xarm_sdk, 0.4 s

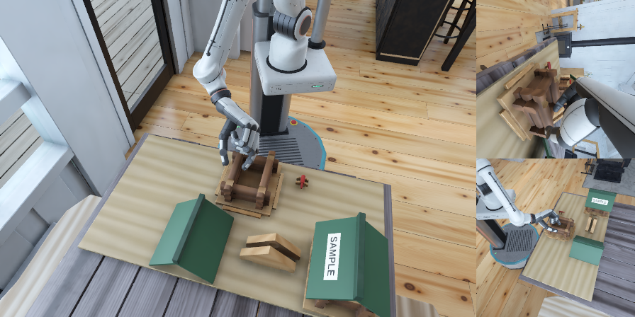R 569 -265 112, 71 -27 -65, 38 93 3, 24, tips 21 35 176, 22 98 178, 9 62 105, -14 58 93, -30 56 84. Base. Camera 1177 -322 872, -63 7 -77, 10 99 0
arm.set_servo_cartesian([569.3, -265.1, 112.1, 177.8, 49.6, 156.1])
arm.set_gripper_position(147)
arm.move_thumb(21.2, 35.0, 176.3)
arm.move_index(21.6, 98.2, 178.3)
arm.move_middle(8.9, 61.5, 104.9)
arm.move_ring(-13.9, 57.6, 93.4)
arm.move_little(-30.3, 55.7, 84.4)
base.move(0.0, 0.0, 0.0)

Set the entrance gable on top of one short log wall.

arm.set_servo_cartesian([585.7, -257.4, 135.1, 168.4, 39.7, 141.6])
arm.move_thumb(21.4, 35.0, 176.3)
arm.move_index(21.4, 97.5, 178.2)
arm.move_middle(8.7, 62.1, 104.6)
arm.move_ring(-13.9, 57.7, 93.1)
arm.move_little(-30.4, 55.8, 84.1)
base.move(0.1, 0.0, 0.0)
